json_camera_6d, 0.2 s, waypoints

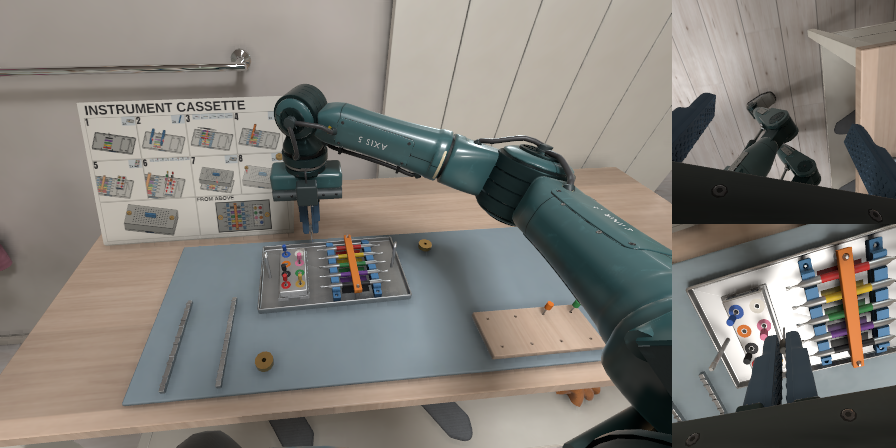R -46 3 569, 1 76 65, 100 -5 5, 6. L -487 244 218, -1 76 65, 30 -62 73, 110. Base. Camera 1310, 0 -76 -65
{"right": {"position": [-0.046, 0.003, 0.569], "rotation": [-0.069, -0.648, 0.759, 0.998, -0.050, 0.048], "gripper": 0.006}, "left": {"position": [-0.487, 0.244, 0.218], "rotation": [-0.953, -0.205, 0.223, 0.302, -0.616, 0.728], "gripper": 0.110}, "base": [0.000, 0.000, 0.000]}

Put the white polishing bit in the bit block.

{"right": {"position": [-0.071, 0.006, 0.584], "rotation": [-0.111, -0.653, 0.749, 0.994, -0.072, 0.084], "gripper": 0.000}, "left": {"position": [-0.486, 0.245, 0.218], "rotation": [-0.953, -0.204, 0.224, 0.302, -0.616, 0.727], "gripper": 0.110}, "base": [0.000, 0.000, 0.000]}
